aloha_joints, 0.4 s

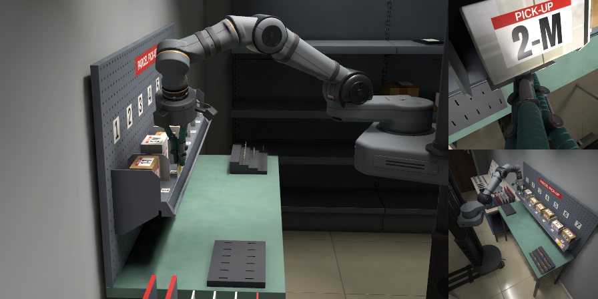R joints -23 -24 51 59 -47 95 -28, 573 313 237, 14 -32 -94, 76 -57 31, 4. Torso joints 827. Camera -175 1602 706, 42 -86 -29, -90 -43 -1
[-0.397, -0.416, 0.888, 1.025, -0.829, 1.653, -0.495, 0.03, 0.827]

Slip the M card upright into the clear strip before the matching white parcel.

[-0.363, -0.466, 0.878, 1.100, -0.800, 1.579, -0.428, 0.00, 0.827]
